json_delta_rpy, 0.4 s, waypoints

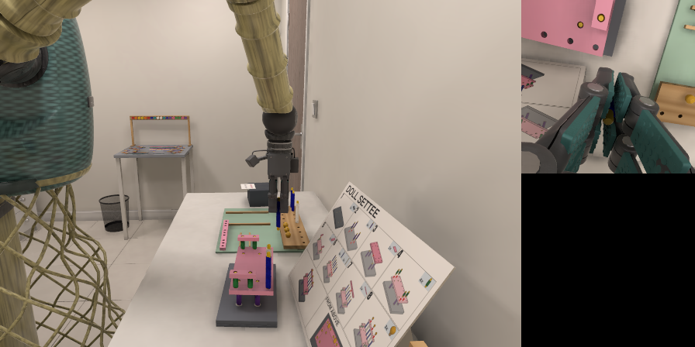R 673 -237 191, 0 0 -100, 33 94 0, 4. Base. Camera 412 -1042 493, 25 94 -25, 97 -25 0

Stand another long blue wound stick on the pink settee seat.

{"arm": {"position": {"x": -43.7, "y": -85.9, "z": -0.9}, "rotation": {"roll": -0.4, "pitch": 0.1, "yaw": 2.3}, "grip": 0.01}}
